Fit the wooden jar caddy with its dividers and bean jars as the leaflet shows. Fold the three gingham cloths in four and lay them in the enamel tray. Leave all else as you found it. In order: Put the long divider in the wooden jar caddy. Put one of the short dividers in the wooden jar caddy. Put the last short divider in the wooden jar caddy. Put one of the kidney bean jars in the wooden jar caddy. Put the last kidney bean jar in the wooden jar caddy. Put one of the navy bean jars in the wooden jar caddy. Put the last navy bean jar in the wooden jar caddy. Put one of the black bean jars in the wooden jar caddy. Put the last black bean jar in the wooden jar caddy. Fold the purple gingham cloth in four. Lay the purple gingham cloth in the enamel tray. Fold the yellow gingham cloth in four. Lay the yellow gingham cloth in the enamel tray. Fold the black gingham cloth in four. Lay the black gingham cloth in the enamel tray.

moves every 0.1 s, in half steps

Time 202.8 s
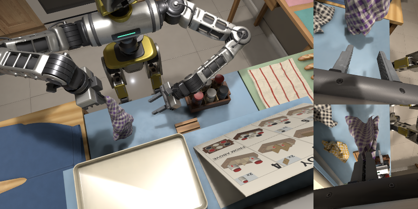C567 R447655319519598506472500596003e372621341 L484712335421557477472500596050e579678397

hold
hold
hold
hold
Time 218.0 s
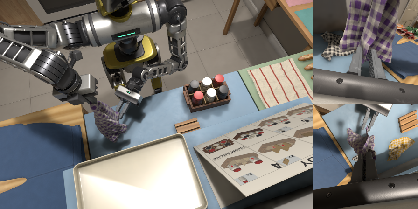C567 R441652316514599504598486511003e372611350 L448707322453519414412500548015e520734410

L500500500500500500485
hold
hold
hold
hold
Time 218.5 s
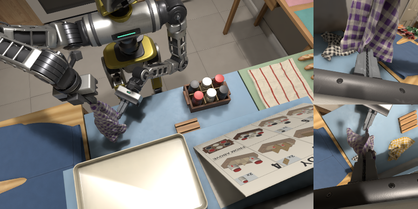C567 R441652316514599504598486511003e372611350 L448707322453519414412500548002e520734410

hold
hold
hold
R500498500 L500498500
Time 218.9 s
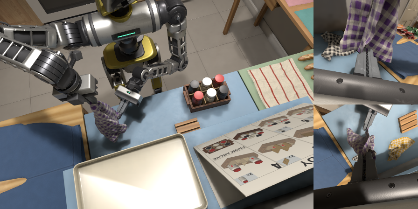C567 R441652316514599504598486511003e372611350 L448707322453519414412500548002e520734410

R500486500e500488498 L500486500e505486497
R500470500e500470498 L500470500e504468499
R500462500e500460500 L500462500e502460502
R500466500e500462500 L500466500e502462502
